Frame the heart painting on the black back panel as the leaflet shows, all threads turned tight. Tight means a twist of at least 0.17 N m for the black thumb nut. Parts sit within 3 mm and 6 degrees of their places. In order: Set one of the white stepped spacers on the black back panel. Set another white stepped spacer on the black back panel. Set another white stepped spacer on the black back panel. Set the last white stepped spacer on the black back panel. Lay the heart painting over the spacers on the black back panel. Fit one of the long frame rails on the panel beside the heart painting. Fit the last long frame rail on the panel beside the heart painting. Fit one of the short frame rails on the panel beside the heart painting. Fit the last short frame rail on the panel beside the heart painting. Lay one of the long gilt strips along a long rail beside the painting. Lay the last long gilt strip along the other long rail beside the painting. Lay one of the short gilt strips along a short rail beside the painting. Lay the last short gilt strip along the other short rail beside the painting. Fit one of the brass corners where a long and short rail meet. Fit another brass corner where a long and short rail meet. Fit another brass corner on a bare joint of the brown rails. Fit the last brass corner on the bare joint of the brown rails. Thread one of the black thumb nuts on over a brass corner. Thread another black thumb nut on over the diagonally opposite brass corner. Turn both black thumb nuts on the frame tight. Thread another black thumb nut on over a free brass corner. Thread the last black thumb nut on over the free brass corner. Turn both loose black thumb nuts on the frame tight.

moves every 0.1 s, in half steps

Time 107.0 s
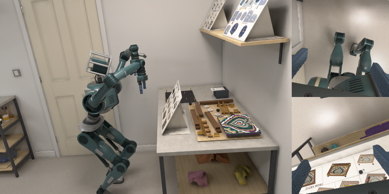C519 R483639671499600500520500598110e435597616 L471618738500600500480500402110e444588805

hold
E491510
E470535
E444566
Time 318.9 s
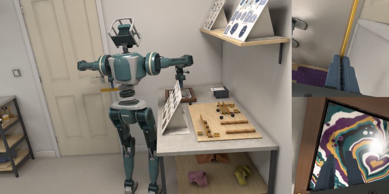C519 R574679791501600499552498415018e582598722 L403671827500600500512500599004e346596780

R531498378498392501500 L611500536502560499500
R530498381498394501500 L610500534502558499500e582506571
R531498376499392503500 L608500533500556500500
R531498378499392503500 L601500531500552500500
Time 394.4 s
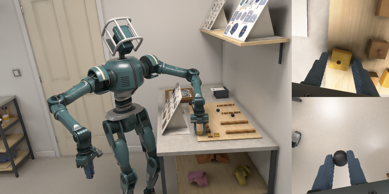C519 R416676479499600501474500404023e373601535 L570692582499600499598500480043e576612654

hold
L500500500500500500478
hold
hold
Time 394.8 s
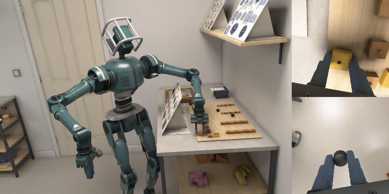C519 R416676479499600501474500404023e373601535 L570692582499600499598500480032e576612654

hold
hold
hold
L499474502
L501446508500494500500
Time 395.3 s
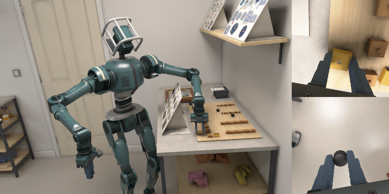C519 R416676479499600501474500404023e373601535 L570688582499600499598500480031e577611654

L507424533500472500500
L513418564502448501500
L517426593502426501500
L520440613502412501500e509464617
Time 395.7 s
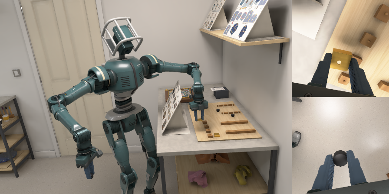C519 R416676479499600501474500404023e373601535 L573673597500600499598501522031e580604668

L522450623500402500500e498464624
L522458626500398503500e485466624
L523460628500396503500
L523460628502396501500
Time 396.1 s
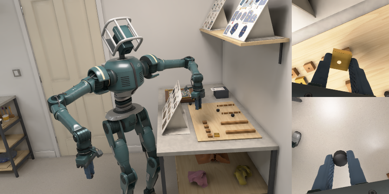C519 R416676479499600501474500404023e373601535 L578663623499600498558502582031e577597696

L526458631503396500500
L529456633503396500500
L524458630500398500500
L518462622500400500500
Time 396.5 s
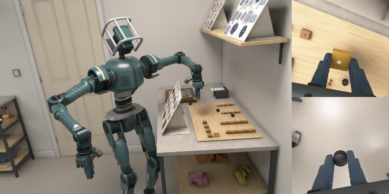C519 R416676479499600501474500404023e373601535 L583654650500600499486501599031e564590721

L519464617502404501500e421484583
L519466610500410503500
L517472588499428502500
L511480563502448501500
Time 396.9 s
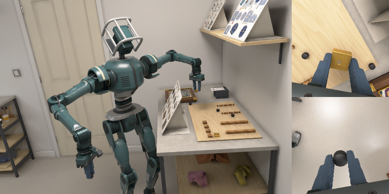C519 R416676479499600501474500404023e373601535 L587648671500600498433501574031e548587735

L505490532502474501500
L502498510
hold
hold
B500500501
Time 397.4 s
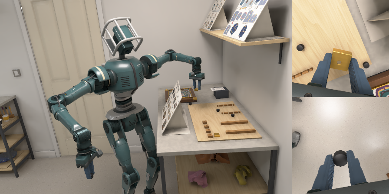C519 R416676479499600501474500404023e373601535 L588647674499600499428500569031e546586737

B500499506
B501497517
B502495530
B503493543
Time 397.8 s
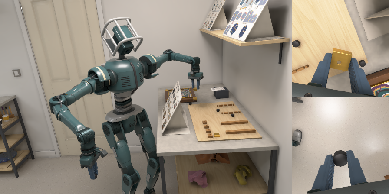C519 R423676476499600500478500402023e378601531 L586647679499600499425500566031e541586740

B504491553
B504489562
B504488569
B505487575
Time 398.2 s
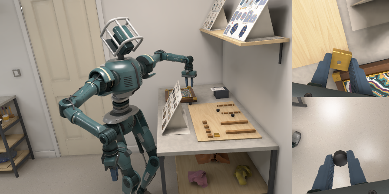C519 R451676470499600500496500400023e397601516 L576647698500600499415500552031e520586751

B505487577
B506487578
B505487577
B505487574
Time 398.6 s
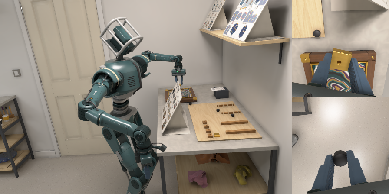C519 R489676469499600500519500402023e426601501 L558647720500600499405500531031e492586758

B505489568
B504490561
B503491552
B502493541
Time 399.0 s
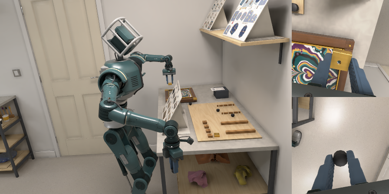C519 R518676475499600500536500407023e450601495 L540647734500600499401500513031e468586760

B502495529
B501497516
hold
hold
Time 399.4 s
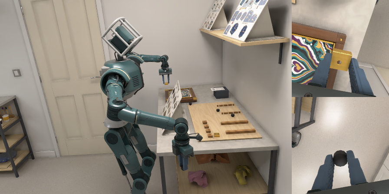C519 R527676477499600500542500409023e458601493 L534647737500600499400500507031e461586759

hold
hold
hold
L498522500
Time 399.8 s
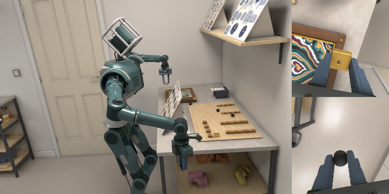C519 R527676477499600500541500409023e458601494 L534647737500600499400500508031e461586759

L498550502
L497584505
L497606505502500500500
L495614505
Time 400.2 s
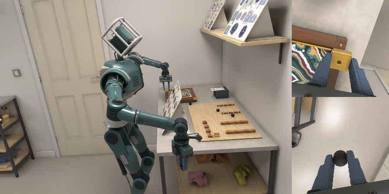C519 R527676477499600500541500409023e458601494 L534666738500600499400500507031e464586759

L495608503502502500500
L495586503
L496556503e523514501
L498528502
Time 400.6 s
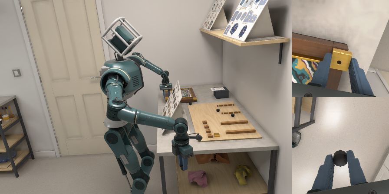C519 R527676477499600500541500409023e458601494 L533683739500600500400500508031e471587760

L500510502500500500500
hold
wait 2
L500502498
L502506498
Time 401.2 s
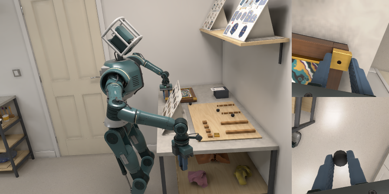C519 R527676477499600500541500409023e458601494 L533683739500600500400500508031e472588760

L502508498
L500508498
L498510498
L500510500
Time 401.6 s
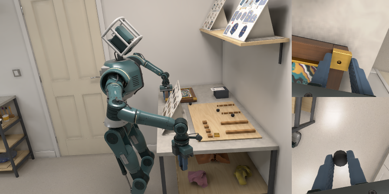C519 R527676477499600500541500409023e458601494 L533685738500600500400500508031e473588760

L500510500
L500508500
L500506500
hold
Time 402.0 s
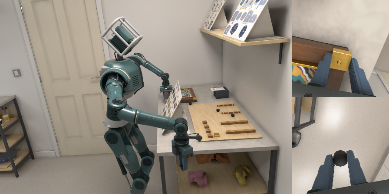C519 R527676477499600500541500409023e458601494 L533687738500600500400500508031e474588760

L500500500
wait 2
L500500500498500500510
hold
L500500500500500500500
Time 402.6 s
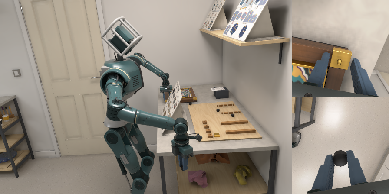C519 R527676477499600500541500409023e458601494 L533687738499600499400499508041e474588760

hold
hold
hold
L511478494500502500500
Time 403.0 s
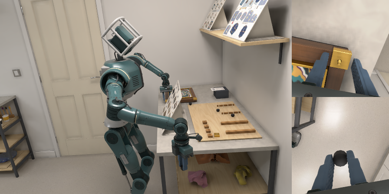C519 R527676477499600500541500409023e458601494 L533687738499600499400499508041e474588760

L527460482500506500503
L560460463498514500500
L592474449498522500500
L614484440502528500500
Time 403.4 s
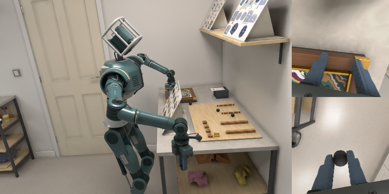C519 R527676477499600500541500409023e458601494 L547679730499600499402500520044e482590759

L621490434504530499500
L621494424502532500500
L615498413500534498500
L608500407500536498500
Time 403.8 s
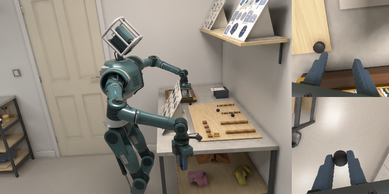C519 R527676477499600500541500409023e458601494 L572678713500600500410500543044e507597750

L600502402500538498500e604518428
L595500397500538498500e601516416
L590500390500540498500e593512407
L579500386500540500500e580514402
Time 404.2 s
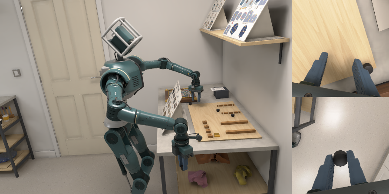C519 R527676477499600500541500409023e458601493 L592679690500600500426500567044e529601733

L572500381500542498500
L559502380500542498500
L550502386500540498500
L535500409500532498500
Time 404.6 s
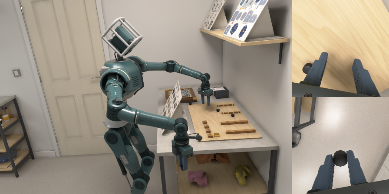C519 R527676477499600500541500409023e458601493 L603678665500600499449501586044e542604710

L522500436500522498500
L510500469
L502500491500502500500
L500500502500500500500
hold
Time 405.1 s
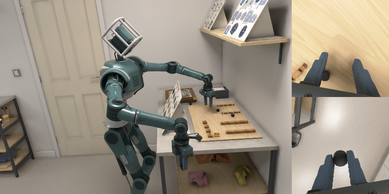C519 R527676477499600500541500409023e458601494 L605678659500600499455501589044e545605701

B500500499
B500501493
B499503482
B498506469
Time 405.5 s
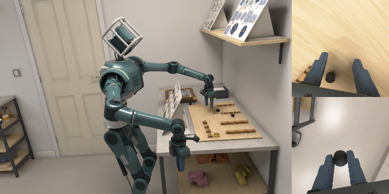C519 R522677476499600500538500408023e455601494 L606678655500600499458501591044e546605700

B498508457
B498510446
B497512438
B497513431
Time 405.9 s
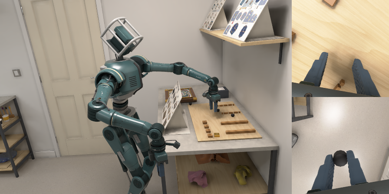C519 R496677470499600500523500403023e434601498 L608678633500600499474501596044e556605688

B497514425
B497514422
B496514422
B496514424
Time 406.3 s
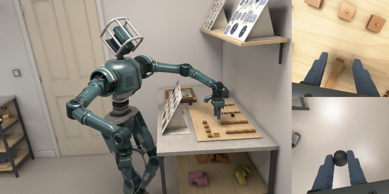C519 R458677469499600500500500400023e405601511 L605678602500600499496501600044e567605668

B497514428
B498512434
B498510443
B498508453
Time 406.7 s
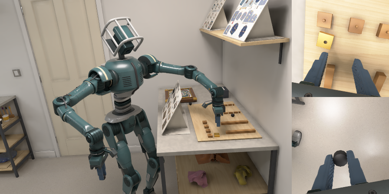C519 R429677475499600500481500402023e383601527 L598678578500600499515501599044e572605650

B498507464
B498504477
B499502490
hold
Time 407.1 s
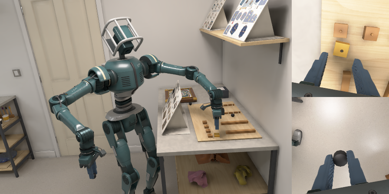C519 R419676478499600500476500403023e375601534 L594678571500600499521501598044e573605642

hold
L500502500
hold
hold
hold
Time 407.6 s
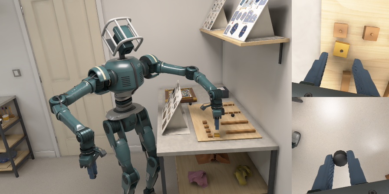C519 R420676478499600501476500403023e376601534 L594678572500600499520501598044e573605642

L502518501
L500532503
L500526503
hold
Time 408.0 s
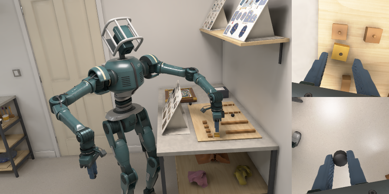C519 R420676478499600501476500403023e376601534 L594683572500600499520501598044e573607642

hold
hold
L500514500
L500528500
L498536499
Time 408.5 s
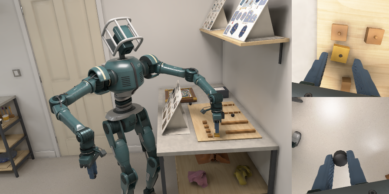C519 R420676478499600501476500403023e376601534 L594686572500600499520501598044e572608641

L501532498
L500526500
L500518500
L500510500
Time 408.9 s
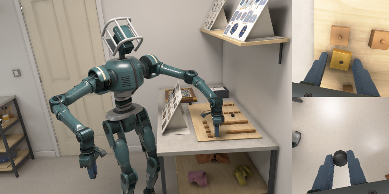C519 R420676478499600501476500403023e376601534 L594691572500600499520501598044e570611640

L500504500
hold
L500500500500500500477
hold
hold
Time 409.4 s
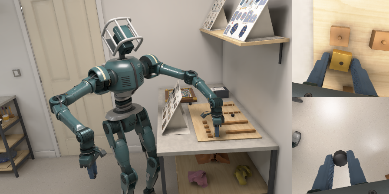C519 R420676478499600501476500403023e376601534 L594692572500600499520501598034e570612639

L500500500
hold
hold
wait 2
L500474503500498500500
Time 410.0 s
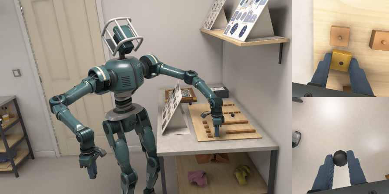C519 R420676478499600501476500403023e376601534 L594692572500600499520501598031e570612639

L502446510500494500500
L508430538500480500500
L513434571499462502500
L522450605499446502500
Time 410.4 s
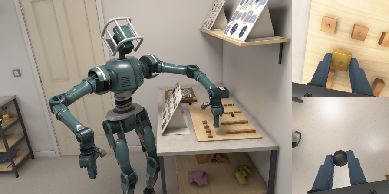C519 R420677478499600501476500403023e376601534 L597678582500600498501502600031e576604651

L524468627500434503500
L525482636500428503500
L525488638502426501500
L525490641502426501500
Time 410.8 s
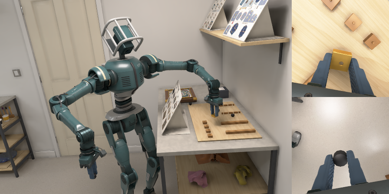C519 R420676478499600501476500403023e376601534 L602674610500600499451501587031e580600678

L524490640502426501500
L525490638500426503500
L525492638500426503500
L525492641500426503500
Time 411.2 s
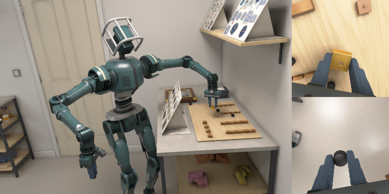C519 R420676478499600501476500403023e376601534 L608672640499600498413500549031e575596703

L525492641502426501500
L530486642503426500500
L533480645503426497500
L530482642501428498500
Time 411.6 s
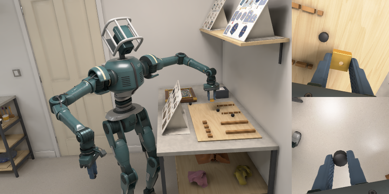C519 R420676478499600501476500403023e376601534 L614669670501600499400501497031e565592721

L526488634500430500500
L526492634500428500500e460492545
L525492636500426500500e464496537
L525490638500428500500e467496530
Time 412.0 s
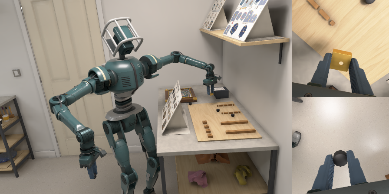C519 R420676478499600500476500403023e376601534 L620667699501600499416500446031e556590731

L525488638500428500500e478496520
L524490630500432500500
L523490619500438500500
L518492596503450500500
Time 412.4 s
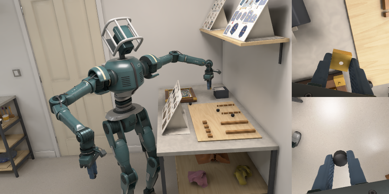C519 R420676478499600501476500403023e376601534 L626665725500600499450499413031e552589733

L512494567503464500500
L506498534501480498500
L502500510500494500500
L500500503
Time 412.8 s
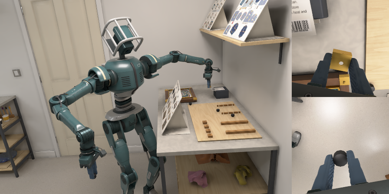C519 R420676478499600501476500403023e376601534 L627664732501600500462500408031e553589733

L500500500
B500500501
B498504506
B493511515
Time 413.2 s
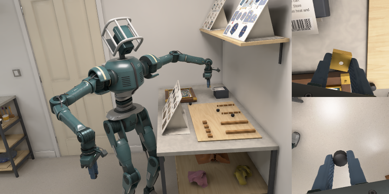C519 R422677478499600501477501403023e376601534 L626664734501600500462500407031e553589734

B488518526
B484524535
B480529542
B478532546
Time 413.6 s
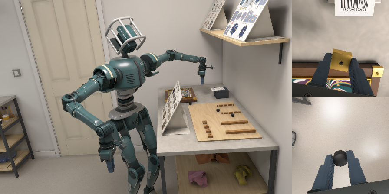C519 R444677489499600501487500401023e391601538 L619664766500600500473500404031e547589754

B478533547
B480531545
B482527539
B485522532
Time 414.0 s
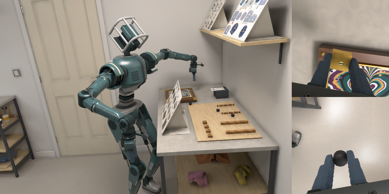C519 R467676504499600500500500400023e409601546 L606664801501600500485500401031e536589781

B490515523
B495508512
hold
hold
